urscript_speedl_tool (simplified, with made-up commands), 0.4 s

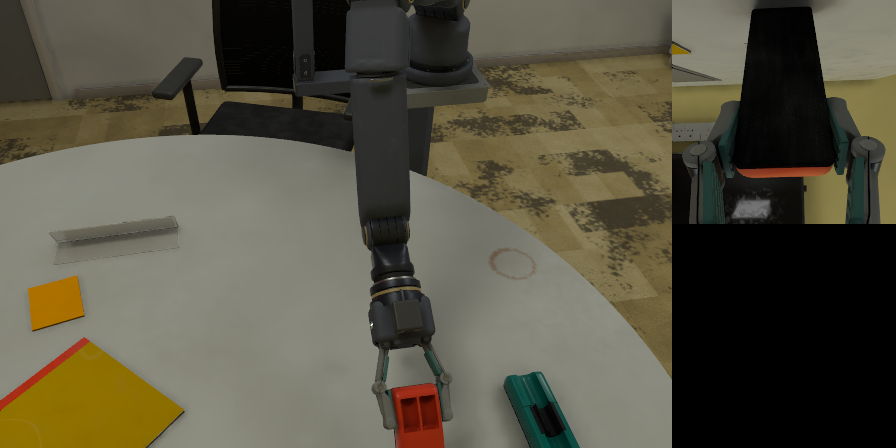R 92 645 420, 13 51 -85, 99 0 16, 53. Camera 744, 0 64 76, 100 0 0

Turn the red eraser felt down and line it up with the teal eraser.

speedl(in_tool([0.138, -0.002, 0.001, 0.00, 0.90, 0.00]), a=5)
rq_move(141)
